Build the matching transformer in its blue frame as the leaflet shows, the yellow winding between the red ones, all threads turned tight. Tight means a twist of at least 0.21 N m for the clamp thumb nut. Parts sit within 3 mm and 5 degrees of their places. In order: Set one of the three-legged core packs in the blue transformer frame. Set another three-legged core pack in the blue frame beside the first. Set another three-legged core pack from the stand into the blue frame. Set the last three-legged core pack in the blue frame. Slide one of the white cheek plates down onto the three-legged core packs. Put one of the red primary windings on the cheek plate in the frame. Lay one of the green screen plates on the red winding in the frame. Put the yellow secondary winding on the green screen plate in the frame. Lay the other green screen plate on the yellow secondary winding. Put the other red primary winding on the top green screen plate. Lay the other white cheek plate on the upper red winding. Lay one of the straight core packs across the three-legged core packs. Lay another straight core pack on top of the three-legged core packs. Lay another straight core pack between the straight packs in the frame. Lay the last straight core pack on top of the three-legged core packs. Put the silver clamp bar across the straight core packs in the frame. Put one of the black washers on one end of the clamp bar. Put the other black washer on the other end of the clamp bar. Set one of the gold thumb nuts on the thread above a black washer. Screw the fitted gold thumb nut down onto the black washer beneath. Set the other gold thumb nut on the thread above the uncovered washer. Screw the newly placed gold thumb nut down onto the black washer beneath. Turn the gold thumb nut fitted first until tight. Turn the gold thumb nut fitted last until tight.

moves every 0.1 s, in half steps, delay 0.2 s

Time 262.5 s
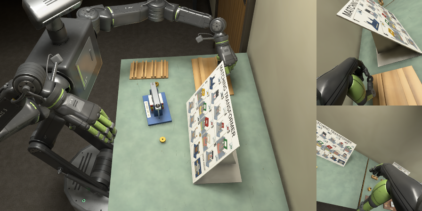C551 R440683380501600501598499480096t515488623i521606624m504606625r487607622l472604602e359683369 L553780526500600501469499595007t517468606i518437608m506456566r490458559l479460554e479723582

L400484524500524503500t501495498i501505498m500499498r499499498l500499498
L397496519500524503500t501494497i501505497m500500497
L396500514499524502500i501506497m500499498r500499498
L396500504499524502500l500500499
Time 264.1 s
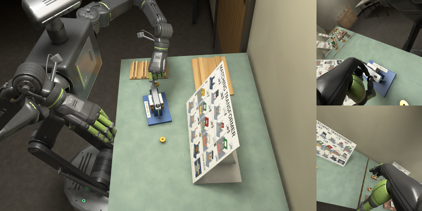C551 R440683380501600500598499480096t515488623i521606624m504606625r487607622l472604602e359683369 L474779513499600502534498594007t518468607i518438608m506456564r490458557l478459552e462723604

hold
hold
hold
L502498501
hold
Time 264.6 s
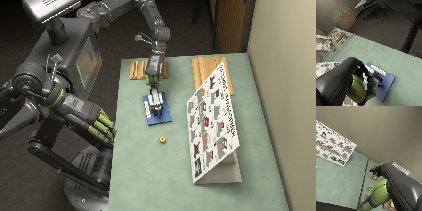C551 R440683380501600500598499480096t515488623i521606624m504606625r487607622l472604602e359683369 L474779513498600502534499594006t518468607i518438608m506456566r490458558l479460553e461723604

hold
L500500500
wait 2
L502506501500502500500
L502512501
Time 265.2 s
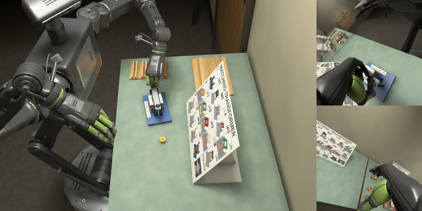C551 R440683380501600501598499480096t515488623i521606624m504606625r487607622l472604602e359683369 L474779513498600502534499594006t518468607i518438608m506456566r490458558l479460553e462723604

L500514500
L499512502
L499510502
L499508502
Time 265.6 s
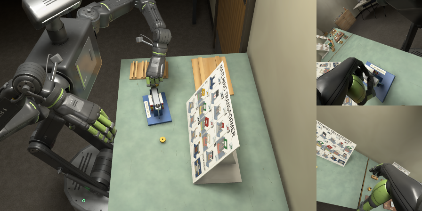C551 R440683380501600501598499480096t515488623i521606624m504606625r487607622l472604602e359683369 L474782513498600502535499594006t518468607i518438608m506456566r490458558l479460553e462725603

L500508500
L499508502
L499504502
hold
